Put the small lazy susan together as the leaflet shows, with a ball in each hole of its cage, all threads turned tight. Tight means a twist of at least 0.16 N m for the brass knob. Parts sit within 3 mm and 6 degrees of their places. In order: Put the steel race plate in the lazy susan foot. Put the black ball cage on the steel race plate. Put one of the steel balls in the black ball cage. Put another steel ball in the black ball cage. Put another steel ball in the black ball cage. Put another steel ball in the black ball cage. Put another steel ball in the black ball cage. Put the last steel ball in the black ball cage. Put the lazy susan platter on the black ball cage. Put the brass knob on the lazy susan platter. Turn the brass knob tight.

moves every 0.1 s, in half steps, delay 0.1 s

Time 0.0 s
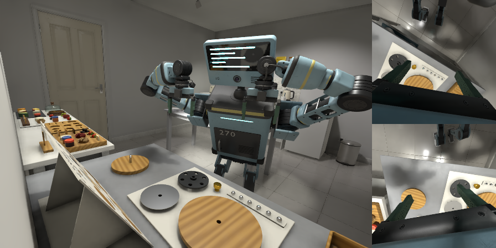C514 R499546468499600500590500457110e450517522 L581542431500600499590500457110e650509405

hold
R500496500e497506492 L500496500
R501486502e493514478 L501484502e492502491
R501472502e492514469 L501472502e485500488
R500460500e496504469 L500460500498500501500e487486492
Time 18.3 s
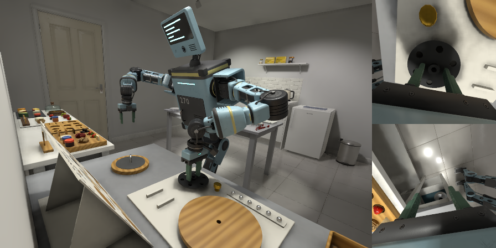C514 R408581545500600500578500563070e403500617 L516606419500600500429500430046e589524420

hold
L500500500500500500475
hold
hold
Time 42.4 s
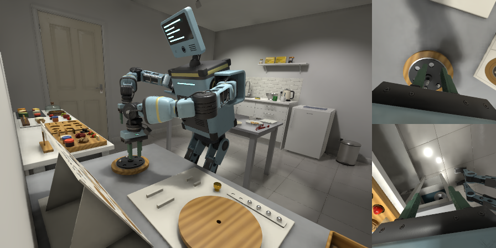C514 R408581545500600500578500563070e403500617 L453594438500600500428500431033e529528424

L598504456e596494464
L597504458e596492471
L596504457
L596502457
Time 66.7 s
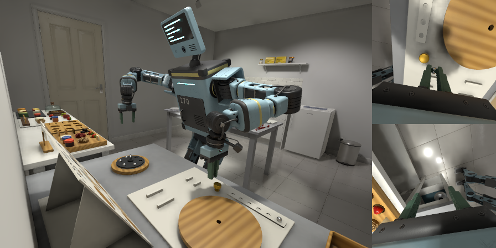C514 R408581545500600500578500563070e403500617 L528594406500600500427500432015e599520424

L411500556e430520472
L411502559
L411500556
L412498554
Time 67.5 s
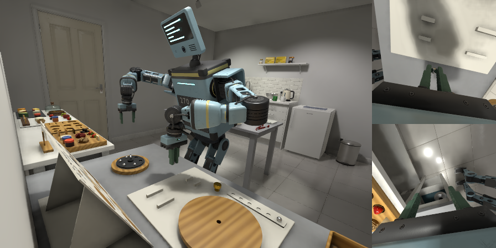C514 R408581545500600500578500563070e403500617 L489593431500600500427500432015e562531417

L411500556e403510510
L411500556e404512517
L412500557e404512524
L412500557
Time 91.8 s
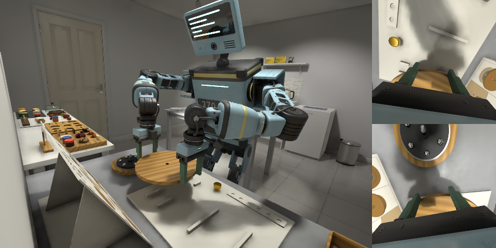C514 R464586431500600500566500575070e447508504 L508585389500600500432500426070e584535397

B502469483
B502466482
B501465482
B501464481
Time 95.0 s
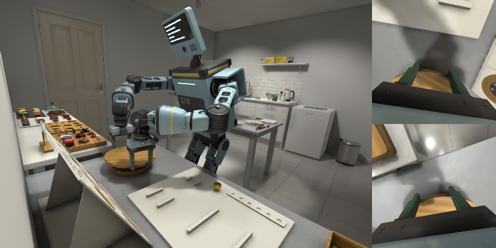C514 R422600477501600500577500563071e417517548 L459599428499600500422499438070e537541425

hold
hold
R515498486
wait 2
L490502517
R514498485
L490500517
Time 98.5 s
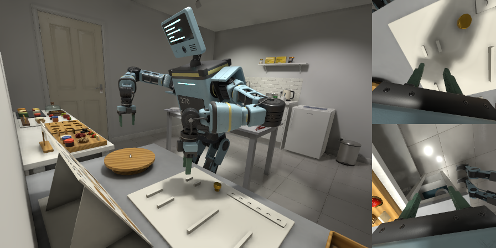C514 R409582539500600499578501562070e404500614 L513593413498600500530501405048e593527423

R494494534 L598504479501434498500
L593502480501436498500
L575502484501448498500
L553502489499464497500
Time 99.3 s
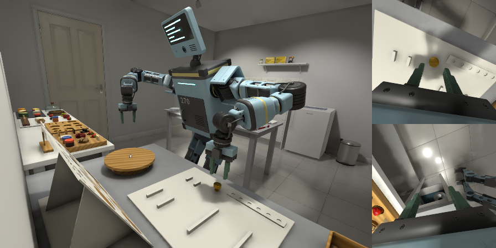C514 R408580546500600500578500562070e404500618 L540594407499600500580500440048e610514430

L501500498501500498500
L500500500
hold
hold
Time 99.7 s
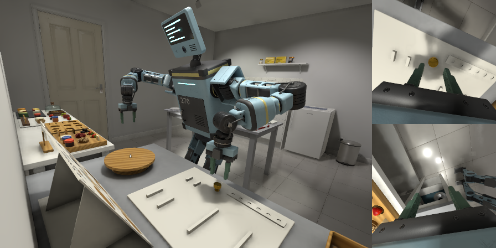C514 R408580546500600500578500562070e404500618 L540594407500600500580500440048e610515430

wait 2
R499500502
L497500501
hold
L500500500
hold
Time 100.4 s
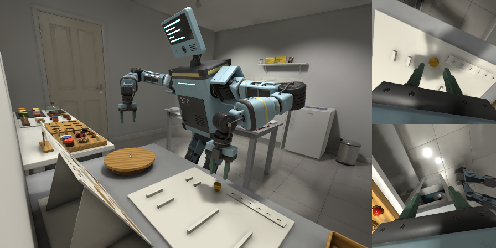C514 R408580546500600500578500562070e404501619 L540594407500600500580500440048e610515430

hold
L500516500500494500500
L499532502500486500500
L499540502500484500500
L498540499499486502500
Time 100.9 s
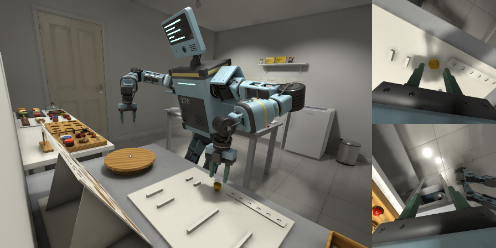C514 R408580546500600500578500562070e404501619 L539600408500600500584500446048e608517429

L500540500
L500534500500498500500
L500520500
L500506500500500500477
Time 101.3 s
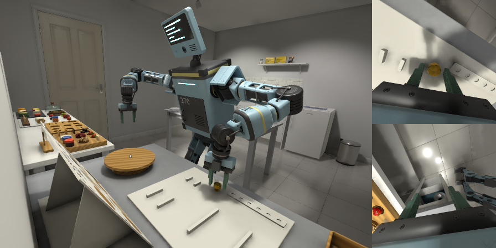C514 R408580546500600500578500562070e404501619 L539607407500600500586500449048e607520429

hold
hold
hold
L500496500
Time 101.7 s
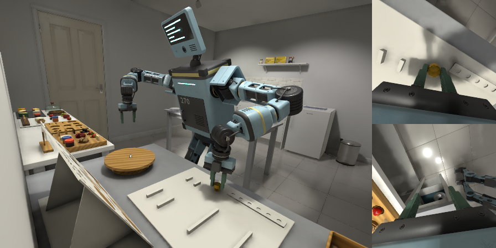C514 R408580546500600500578500562070e404501619 L539607407500600500586500449031e607520429

L500476500
L499452502
L494426503500500500490
L483412506500498500500
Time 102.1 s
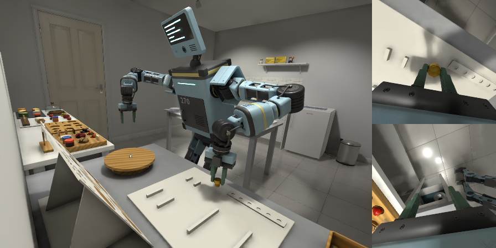C514 R408580546500600500578500562070e404501619 L539597408499600500586500449031e609516430

L454430519500484500500
L424462534500470500500
L408486541500464500500e431548467
L404496541500464500500
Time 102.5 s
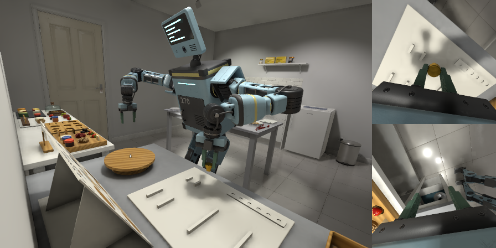C514 R408580546500600500578500562070e404500619 L525587414500600500594500466031e601521425

L403500543500466500500
L405502544500466500500
L403500543500464500500
L405502544500464500500
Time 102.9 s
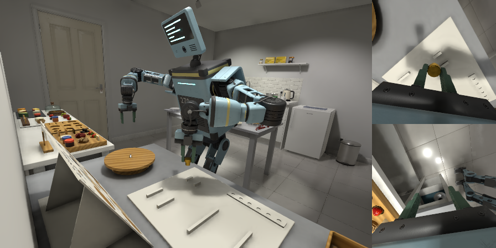C514 R408580546500600500578500562070e405500618 L504587424500600500600500492031e581533420

L405502544499466502500e402534493
L405500544499466502500e401528499
L405500544500464500500e396526506
L403500543500464500500
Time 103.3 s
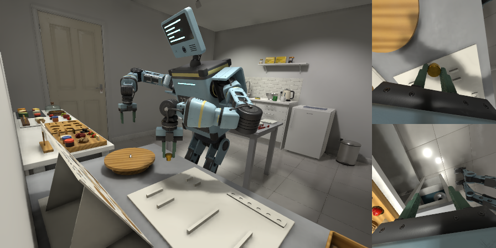C514 R408580546500600500578500562070e404501619 L483587433500600500598500518031e559540420

L403502543499466502500
L403500543499466502500
L405500544500464500500
L405500544499464502500
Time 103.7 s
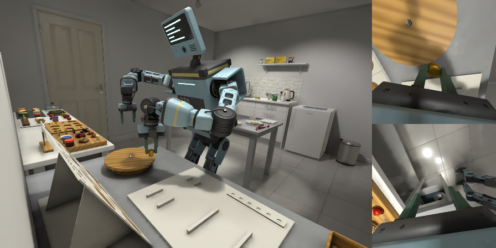C514 R408580546500600500578500562070e404501619 L462587443500600500590500544031e537544426

L406500542499466502500e408498541
L408500541501468503500
L427500534501474503500
L447500522499480502500
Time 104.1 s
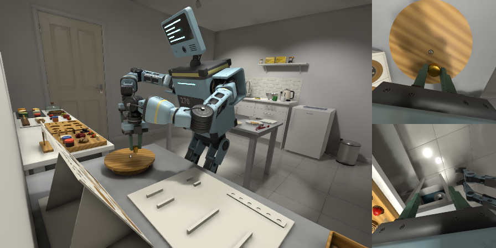C514 R408581546500600500578500562070e404501619 L443588452500600500577500564031e518544435

L471500511
L488500505500496500500
hold
hold
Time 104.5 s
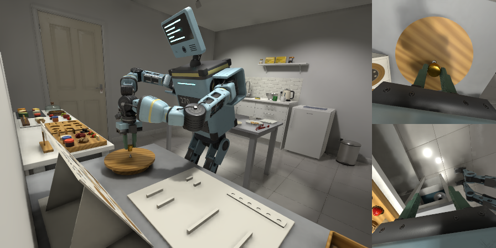C514 R408580546500600500578500562070e404501619 L439588453500600500574500568031e514543438

hold
L500510500
L501520498
L501526498
L500526500
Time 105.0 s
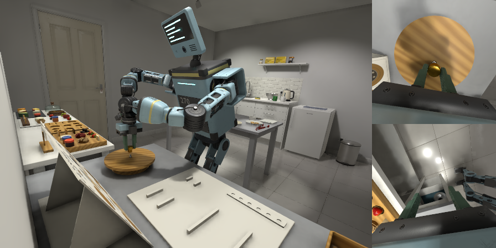C514 R408581546500600500578500562070e404501619 L439590453500600500574500568031e515545439

L502516501
L500504500
hold
hold
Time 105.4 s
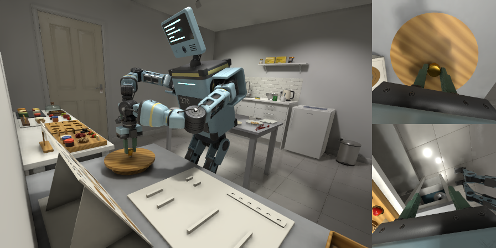C514 R408581546500600500578500562070e404501619 L439594453500600500574500567031e515546439

L500502500
L500504500500508500500
L500504500500544500500
L500502500500584500500e498482492
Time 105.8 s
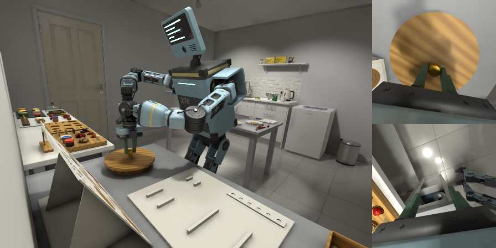C514 R408580546500600500578500562070e404501619 L439594453500600500582500557031e515546439

L500500500500604500500
L500502500500608500500
L500502500500608500500
L500502500500608500500e497482494
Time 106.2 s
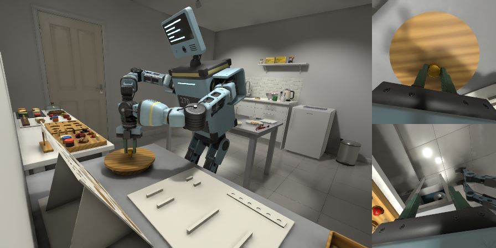C514 R408580546500600500578500562070e405500619 L439594453500600500598500480031e515542437

L500502500500608500500
L499500502500610500500
L500500500500610500500
L500500500500608500500e499484495
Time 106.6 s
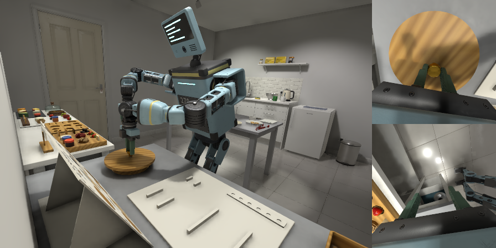C514 R408581546500600500578500562070e405500618 L439594453500600500553500415031e515539436

L500500500500608500500
L500500500500608500500
L500500500500608500500
L500500500500610500500e499484495
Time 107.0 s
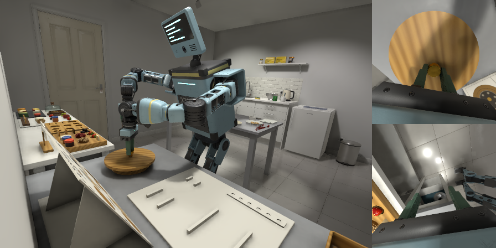C514 R408581546500600500578500562070e405500619 L439594453500600500475500403031e515536435

L500500500500608500500
L500500500500608500500
R500500500 L501500498500608500500
L501500498500610500500e499488497
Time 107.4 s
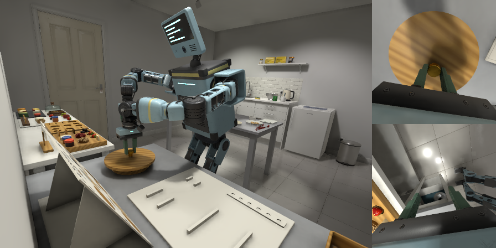C514 R408580546500600500578500562070e405501619 L439594453500600500412500452031e514534435

L501500498500610500500
L498500499500608500500
L498500499500608500500
L498500499500608500500e499488497
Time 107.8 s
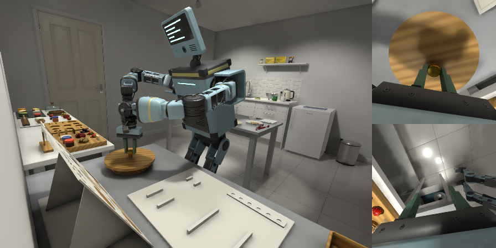C514 R408581546500600500578500562070e405501619 L439594453500600500405500531031e514532434

L498502499500608500500
L498502499499610502500
L498502499499610502500e500490500
L498502499500602500500
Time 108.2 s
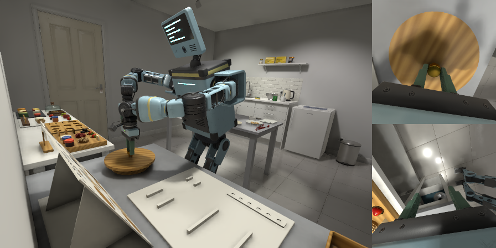C514 R408580546500600500578500562070e405501619 L439594453500600499458500591031e514530434

L498502499500564500500
L498502499500522500510
L498502499502504501508
hold
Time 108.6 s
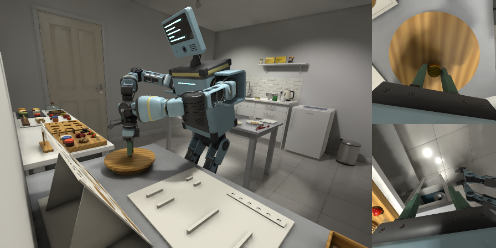C514 R408581546500600500578500562070e405500619 L439595453500600500485500599039e513530434

hold
L499500502500490500500
L499500502500450500500
L500500500498408499500e500502500
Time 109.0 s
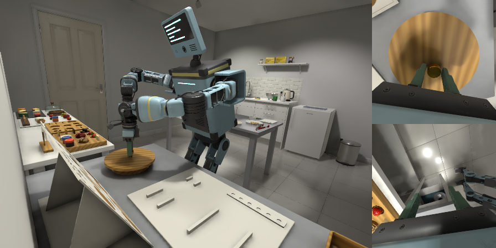C514 R408581546500600500578500562070e405500619 L439595453500600500470500595039e514530434

L501500498498388499500
L500498500500386500500
L502500501500384500500
L500500500500384500500e502506501
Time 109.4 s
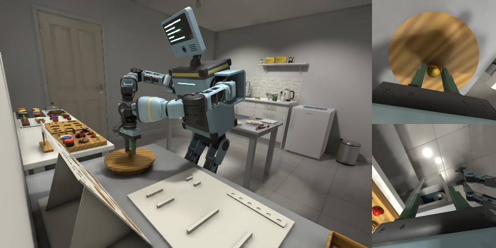C514 R408581546500600500578500562070e405500619 L439594453500600500408500540039e514532434

L500500500500384500500
L500500500500382500500
L500502500500384500500e501508503
L500500500500384500500
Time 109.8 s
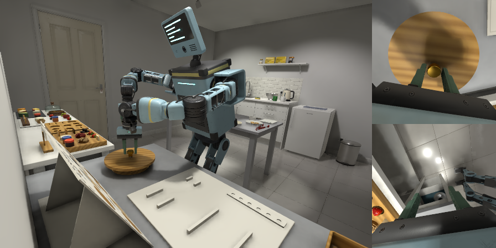C514 R408581546500600500578500562070e405500619 L439595453500600500410500455039e514534434

L499498502500384500500
L500502500501384498500
L498500499500384500500e499508502
L500500500500384500500
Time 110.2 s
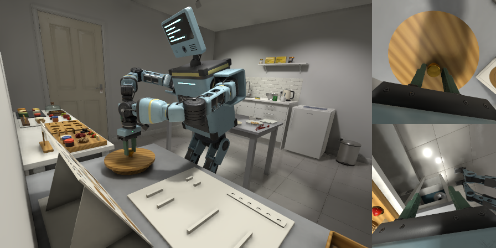C514 R408581546500600500578500562070e405500619 L439595453500600500477500403039e514536435

L500498500500384500500
L500500500500384500500
L500502500500384500500e501510503
L500502500500384500500
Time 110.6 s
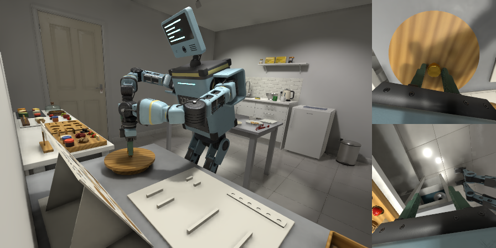C514 R408581546500600500578500562070e405501619 L439595453500600500559500420039e515539436

L500498500500384500500
L500500500500384500500
L500500500500384500500e501514505
L500500500500384500500
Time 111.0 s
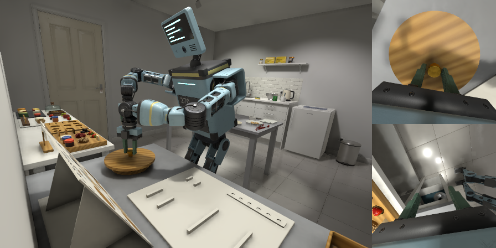C514 R408581546500600500578500562070e404501619 L439595453500600500600500494039e515542437

L499500502500384500500
L500500500500392500500
L500500500500432500500e501506503
L500500500500476500500
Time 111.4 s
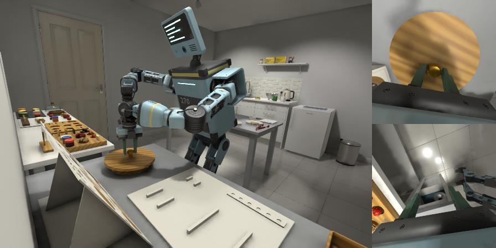C514 R408581546500600500578500562070e404501619 L439595453500600500579500561039e515546439

hold
hold
L500500500500500500488
hold
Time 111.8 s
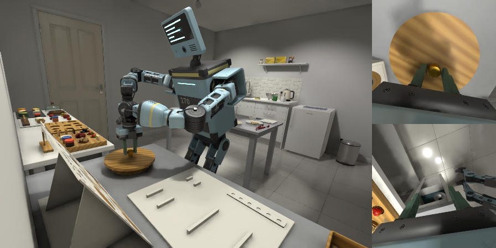C514 R408581546500600500578500562070e405501619 L439595453500600500578500563031e515545439

hold
L498500499499500502493
L498500499499508502500
L498500499500548500500
L498500499500592500500
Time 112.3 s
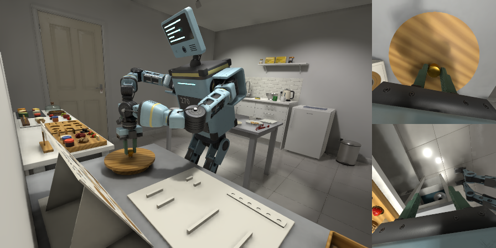C514 R408581546500600500578500562070e404501619 L439595453500600500582500557031e515545438

L498500499500614500500
L498502499500618500500e501478491
L498502499500618500500
L498502499500618500500
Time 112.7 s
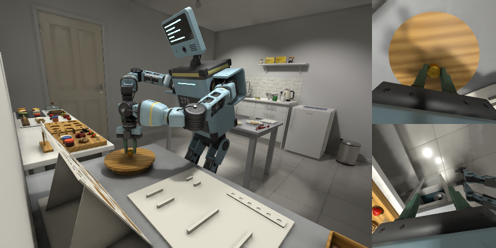C514 R408580546500600500578500562070e405500619 L439595453500600500598500479031e515541437

L498502499500618500500
L498502499500616500500e500482493
L498502499500616500500
L498502499500618500500
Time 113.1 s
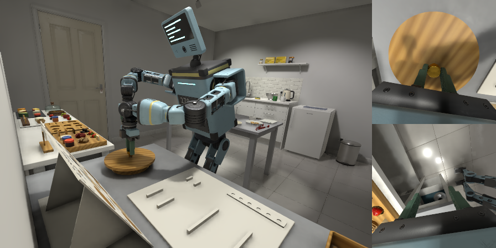C514 R408581546500600500578500562070e404501619 L439595453500600500547500412031e515538436

L498502499502618501500
L498502499502618501500e499484495
L498502499500618500500
L497502501500618500500
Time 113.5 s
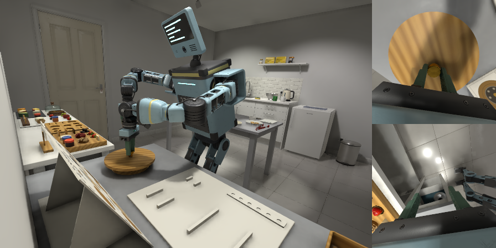C514 R408581546500600500578500562070e404501619 L439595453500600500462500407031e514535435

L497502501502618501500
L499502502502618501500e499486497
L499502502500618500500
L499502502500618500500
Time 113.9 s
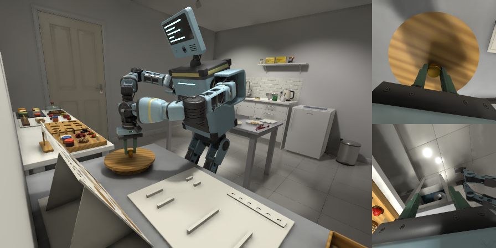C514 R408580546500600500578500562070e405500619 L439595453500600500405500470031e514533434

L499502502500616500500
L499502502500616500500
L500502500502618501500e499488497
L500502500502618501500
